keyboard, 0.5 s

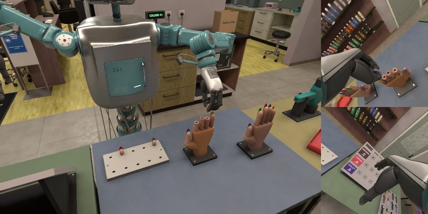R -489 274 527, 0 100 0, 36 0 -93, 96, tips 15 -12 123, 21 106 124, 4 106 125. L 168 383 576, 0 100 -1, -38 1 93, 11, tips 15 -32 124, 21 -60 125, 4 -58 125. Base. Camera 1431, -1 56 83, 100 1 0

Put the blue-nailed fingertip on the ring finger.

L> d3 f8 w1 x11
